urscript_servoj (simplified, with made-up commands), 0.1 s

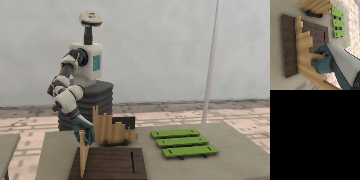R joints 39 56 59 70 -95 -106, 455 -626 157, 28 -32 -90, 24 94 -26, 14, tips 22 50 119, 21 74 126, 4 85 125, -11 46 110, -27 84 111. Torso joints 359. Base. Camera 1164 -1476 746, -44 85 -28, 88 47 5
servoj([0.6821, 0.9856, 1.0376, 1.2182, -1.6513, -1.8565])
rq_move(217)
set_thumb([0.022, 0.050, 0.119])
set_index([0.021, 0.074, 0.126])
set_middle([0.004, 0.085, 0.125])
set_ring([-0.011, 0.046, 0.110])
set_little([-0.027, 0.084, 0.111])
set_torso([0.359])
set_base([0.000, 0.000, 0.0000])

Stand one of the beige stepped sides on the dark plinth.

servoj([0.6603, 0.9873, 1.0492, 1.2283, -1.6392, -1.8483])
rq_move(255)
set_thumb([0.015, 0.066, 0.109])
set_index([0.022, 0.058, 0.122])
set_ring([-0.010, 0.038, 0.104])
